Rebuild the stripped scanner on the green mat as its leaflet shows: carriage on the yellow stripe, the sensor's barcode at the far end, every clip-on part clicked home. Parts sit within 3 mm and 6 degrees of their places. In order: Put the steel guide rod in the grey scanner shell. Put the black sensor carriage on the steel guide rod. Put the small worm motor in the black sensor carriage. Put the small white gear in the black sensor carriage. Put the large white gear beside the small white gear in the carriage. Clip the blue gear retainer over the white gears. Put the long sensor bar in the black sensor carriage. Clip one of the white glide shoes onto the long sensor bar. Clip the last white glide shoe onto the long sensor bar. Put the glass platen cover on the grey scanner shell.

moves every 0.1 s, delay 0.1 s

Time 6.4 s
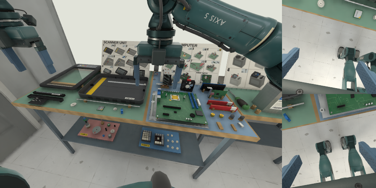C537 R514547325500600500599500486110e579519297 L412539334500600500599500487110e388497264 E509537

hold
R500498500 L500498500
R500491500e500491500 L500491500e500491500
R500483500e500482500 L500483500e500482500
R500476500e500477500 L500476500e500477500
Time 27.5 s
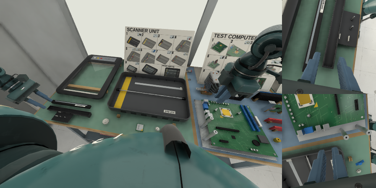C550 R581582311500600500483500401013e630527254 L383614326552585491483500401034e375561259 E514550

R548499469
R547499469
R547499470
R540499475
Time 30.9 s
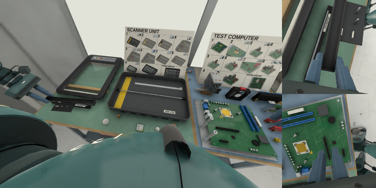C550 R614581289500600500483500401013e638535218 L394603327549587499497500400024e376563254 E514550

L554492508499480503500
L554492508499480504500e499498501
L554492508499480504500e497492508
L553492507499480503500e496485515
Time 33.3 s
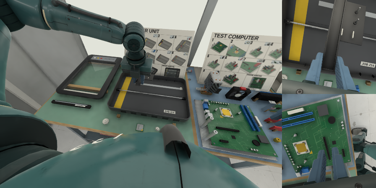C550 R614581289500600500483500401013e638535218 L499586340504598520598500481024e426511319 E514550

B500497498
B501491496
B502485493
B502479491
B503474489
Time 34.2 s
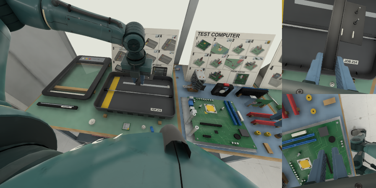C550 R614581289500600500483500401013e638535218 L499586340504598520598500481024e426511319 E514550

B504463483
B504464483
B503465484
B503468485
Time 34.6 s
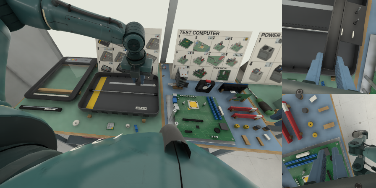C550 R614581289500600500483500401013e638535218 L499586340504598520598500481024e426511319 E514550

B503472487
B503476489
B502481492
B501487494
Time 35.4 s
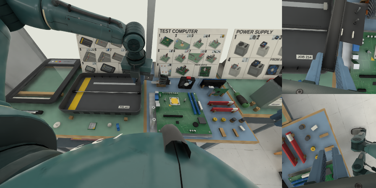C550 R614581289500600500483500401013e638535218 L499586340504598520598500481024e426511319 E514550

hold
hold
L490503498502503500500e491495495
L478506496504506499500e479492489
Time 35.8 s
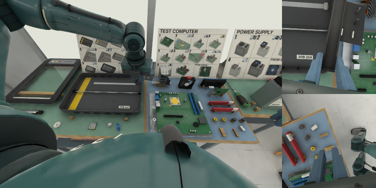C550 R614581289500600500483500401013e638535218 L499586340504598520598500480024e426511319 E514550

L464509493506508498500e463496483
L455512491507510498500e455496476
L451514490507512498500e452495469
L449514489507513498500e449500463
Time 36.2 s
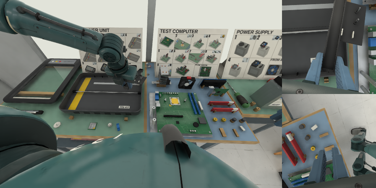C550 R614581289500600500483500401013e638535218 L483590337510595528594500467024e413509312 E514550

L450513489507513497500e445513457
L452513489507512497500e442529451
L464510491505509498500e457530459
L479506495503505499500e474520472
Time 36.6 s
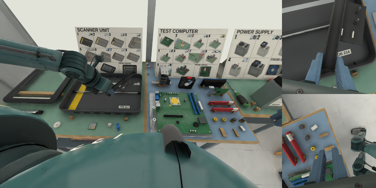C550 R614581289500600500483500401013e638535218 L463596331521591535586500449024e386518290 E514550

L486504498502503500500e485514481
L487503498502503500500e485516480
L486503497502503499500e485522477
L485503498502502499500e483534473
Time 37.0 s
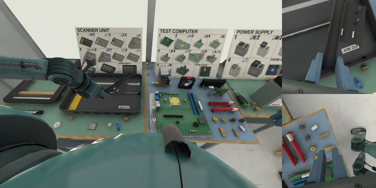C550 R614581289500600500483500401013e638535218 L457598330523590536584500445024e380523283 E514550

L483503498502502500500e483560464
L487504497502504499500e490584461
L487506495503507497500e500586454
L481507494504508497500e506566448
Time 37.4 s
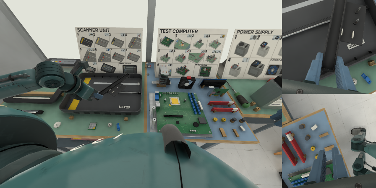C550 R614581289500600500483500401013e638535218 L452599329528588538581500441024e374547269 E514550

L474508493504508497500e508545446
L482505496503506498500
L503500502499499501500
L521495507497493504500
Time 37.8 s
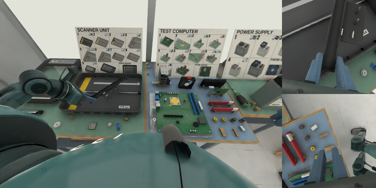C550 R614581289500600500483500401013e638535219 L445602327534586538575500434024e377567250 E514550

L526493508496491504500e493447558
L520495506497493502500e498457544
L512497504498496501500e502474527
L507498503499497500500e504493515
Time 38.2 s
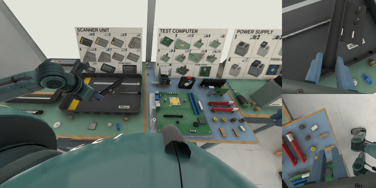C550 R614581289500600500483500401013e638535218 L454600330526589537581501442024e375551269 E514550

L505498503499496501500e504513509
L507498502e509530508
L510497503499498501500e511535510
L509498503499498501500
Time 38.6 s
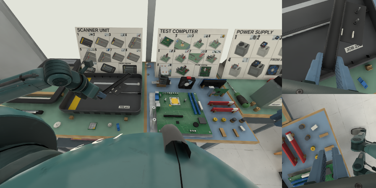C550 R614581289500600500483500401013e638535218 L457599331524590537583501445024e377555274 E514550

L509498503499498501500
L509498502499498500500
L509497502499497500500
L513497504498496501500
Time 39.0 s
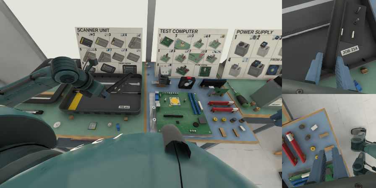C550 R614581289500600500483500401013e638535218 L461598332521591536586501448024e384566280 E514550

L527494508496493502500
L542490512494490503500e558528555
L550487514493488504500e562508562
L550487514493488503500e557488556
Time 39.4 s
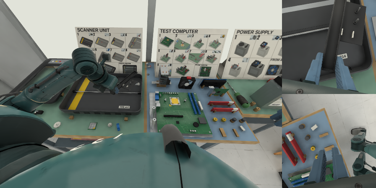C550 R614581289500600500483500401013e638535218 L474595336514594532591501458024e398576294 E514550

L549487513493488502500e552477548
L546487512494488502500e547473539
L537490509495490501500e536476527
L526493506496494500500e524481517
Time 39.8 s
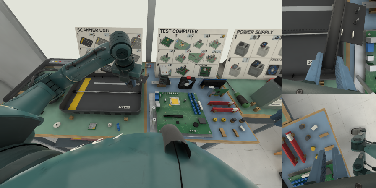C550 R614581289500600500483500401013e638535218 L493590341505597524597502475024e420568315 E514550

L513496503498497500500e511489508
hold
hold
hold
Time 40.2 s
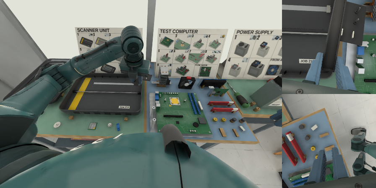C550 R614581289500600500483500401013e638535218 L498588342503598522598501479024e427563320 E514550

hold
L500501502
L503503510e499495502
L506507520e501487505
L509510532500501500500e504482507
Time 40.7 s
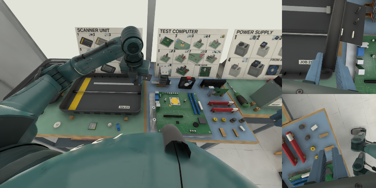C550 R614581289500600500483500401013e638535218 L499589344503598522598501478024e427562320 E514550

L510513540e509485507
L508512542500502499500
L505510539501503499500
L503507535501503499500
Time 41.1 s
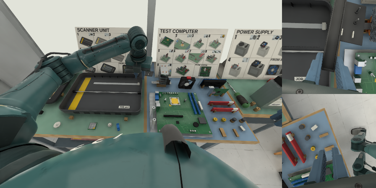C550 R614581289500600500483500401013e638535218 L502594359503598521597501477024e431556323 E514550

L502506533501502500500
L502505529501502500500
L502505526
L501504524
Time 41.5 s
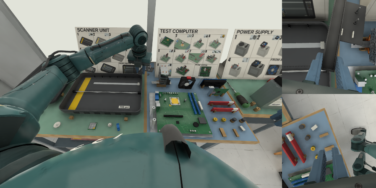C550 R614581289500600500483500401013e638535218 L503597373504598521596501473024e436556324 E514550

L501503520501501500500
L501501512
hold
hold
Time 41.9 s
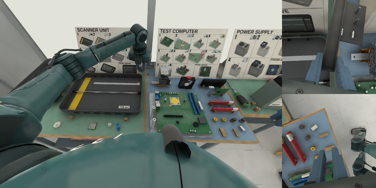C550 R614581289500600500483500401013e638535218 L503598381504598521596502472024e440555325 E514550

hold
L499503500500502499500
L498506501499503499500
L498507501499503499500
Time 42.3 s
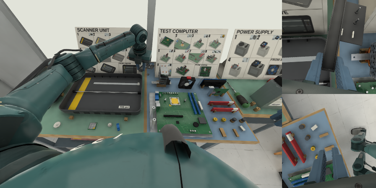C550 R614581289500600500483500401013e638535218 L503599381506598521595501470024e440555325 E514550

L499507500
L499507500
L500506500
L500505498
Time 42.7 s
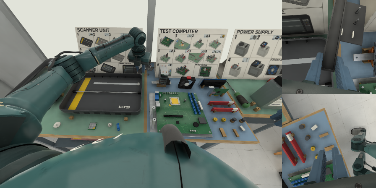C550 R614581289500600500483500401013e638535218 L503602381506598520595500469024e440557324 E514550

L500503496
L499502494500501500500
L498500492
L498500491500501500500
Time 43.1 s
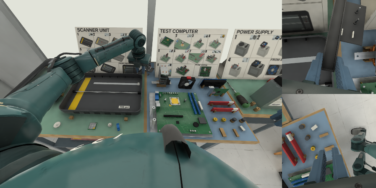C550 R614581289500600500483500401013e638535218 L503603379507598520595500468024e439558324 E514550

L499500491
L499500490500501500500
L499499490
L499500489500501500500
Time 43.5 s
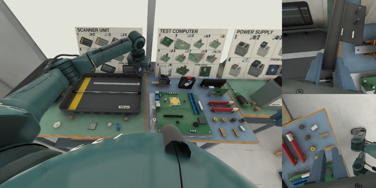C550 R614581289500600500483500401013e638535218 L502603375507598521594500467024e436559323 E514550

L499500490
L500500494
L500500498
Le499496501
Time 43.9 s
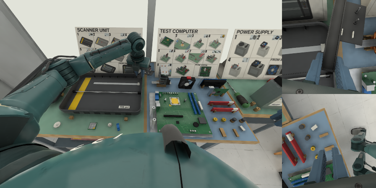C550 R614581289500600500483500401013e638535218 L502603372507598520594500466024e433560323 E514550

hold
hold
L501500496
L503500492500499500500
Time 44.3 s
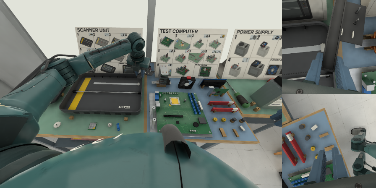C550 R614581289500600500483500401013e638535218 L502603371507598520594500466024e433559323 E514550

L505500490500498501500
L506500491500497501500
L507500492500496500500
L507500492500496500500
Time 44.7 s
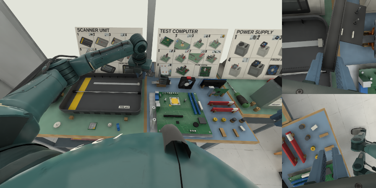C550 R614581289500600500483500401013e638535218 L504603368506598521595501469024e434559323 E514550

L508500493500496500500
L508500493500496500500
L508500493500496500500
L507500494500496500500
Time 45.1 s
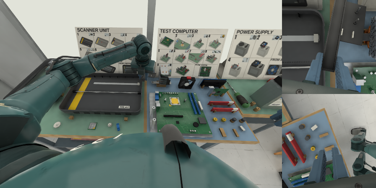C550 R614581289500600500483500401013e638535218 L507603365504598521597501475024e436560323 E514550

L507500494500495500500
L507500494500495500500
L507500494500496500500
L506500494
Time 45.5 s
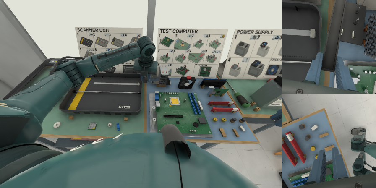C550 R614581289500600500483500401013e638535218 L510603362503598521598501482024e439561323 E514550

L503500496500499500500
hold
hold
L485499517500508500500
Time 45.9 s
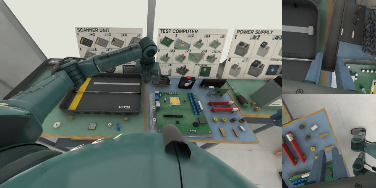C550 R614581289500600500483500401013e638535218 L511603361503598521599501483024e440561323 E514550

L474499531500514499500
L481499522500509499500
L498499503500501500500
L509499492501496501500
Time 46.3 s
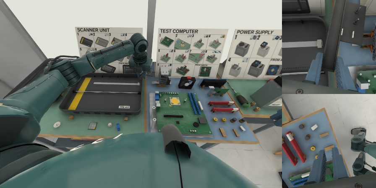C550 R614581289500600500483500401013e638535218 L505603369506598520596500471024e435560323 E514550

L510499491501495500500
L509500490500495500500
L509500490499495500500
L509500491500495500500
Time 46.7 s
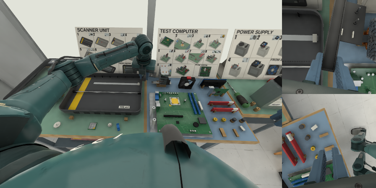C550 R614581289500600500483500401013e638535218 L508603365504598521598501478024e438560323 E514550

L508498492500496500500
L503492496
L497486503
L490487511
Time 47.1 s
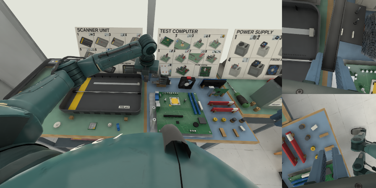C550 R614581289500600500483500401013e638535218 L511601363503598521598501483024e440560323 E514550

L486492517
L489497524
L496499530e507491503
L501501532501499500500e514490504
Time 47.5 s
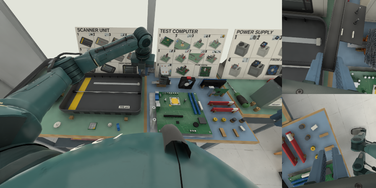C550 R614581289500600500483500401013e638535218 L506598371503598520598501483024e439558324 E514550

L502501531
L502502527501499500500
L503502523501498499500
L504503520501497500500
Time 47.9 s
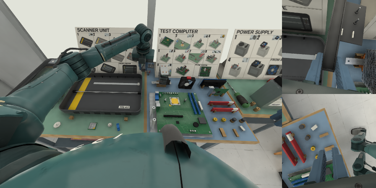C550 R614581289500600500483500401013e638535218 L507598383502598521599501484024e445554325 E514550

L503503517
L502502510500499500500
hold
hold
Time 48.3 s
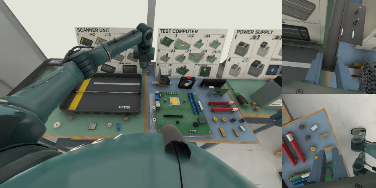C550 R614581289500600500483500401013e638535218 L508600389502598521599501487024e452553326 E514550

hold
L500503500500499500500
L501506500
L501508500
L500507499
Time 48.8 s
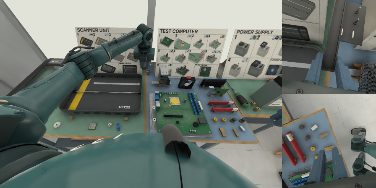C550 R614581289500600500483500401013e638535218 L508601389502598521599501488024e453554325 E514550

L499505497
L498503495
L498501493
L499500491
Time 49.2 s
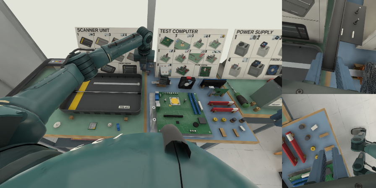C550 R614581289500600500483500401013e638535218 L508603388502598521599501488024e451555325 E514550

L499500490500501500500
L499500490
L498500489500502500500
L497500488500503500500
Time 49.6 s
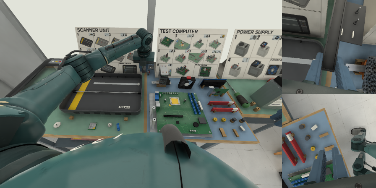C550 R614581289500600500483500401013e638535218 L507603384502598521599501487024e448556325 E514550

L496500487500503500500
L496500488500503500500
L496500488500504500500
L496500488500504500500
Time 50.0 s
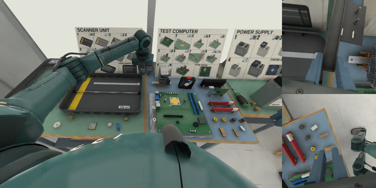C550 R614581289500600500483500401013e638535218 L506603379503598521598501483024e443558324 E514550

L495500488500504500500
L495500489500504500500e489499499
hold
L499499498
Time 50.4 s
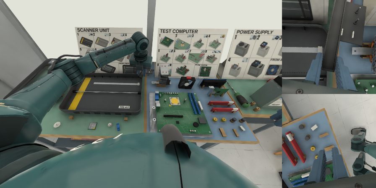C550 R614581289500600500483500401013e638535218 L504603374504598521597501477024e437559323 E514550

hold
hold
L500500500
L501500500
L504500500500497500500
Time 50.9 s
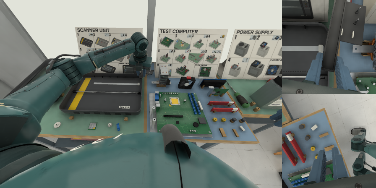C550 R614581289500600500483500401013e638535218 L504603373504598521597501476024e437559323 E514550

L507500500500494500500
L508500499500493500500
L507500497500493500500
L506500494500495500500
